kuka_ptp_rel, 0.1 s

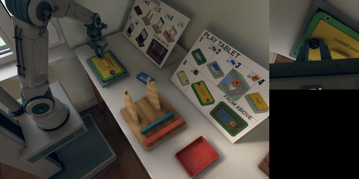R joints 6 18 35 118 -14 48 -172, 439 174 805, 0 -1 -100, 50 -87 0, 24. Torso joints 333. Camera 173 -568 1473, 34 49 -80, 81 -58 -2

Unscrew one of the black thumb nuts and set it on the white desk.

PTP_REL {A1 -0.02, A2 -0.06, A3 0.03, A4 -0.03, A5 0.00, A6 0.10, A7 -0.07}
GRIP(0.2)
